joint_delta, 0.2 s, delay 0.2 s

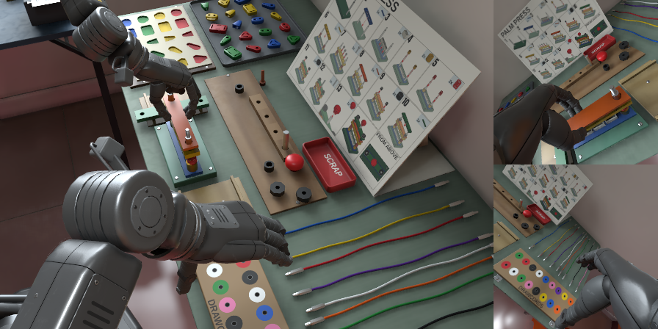R joints 126 73 -94 128 -96 74 -137, 438 -256 246, 0 0 -100, 97 25 0, 96, tips 15 -12 123, 21 106 124, 4 106 125, -13 107 122, -28 104 102. L joints 125 55 -126 135 48 -65 96, 446 192 102, 2 -4 -100, -100 -5 -2, 24, tips 15 -27 124, 24 -66 125, 7 -66 125, -10 -43 56, -22 -42 51. Torso joints 175. Camera 377 -574 784, 18 64 -74, 96 -28 -1

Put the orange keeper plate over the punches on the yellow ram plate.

R500500500499500500500500 L500501500499500502498504t500503500i500497501m500497500r500501500l501501500
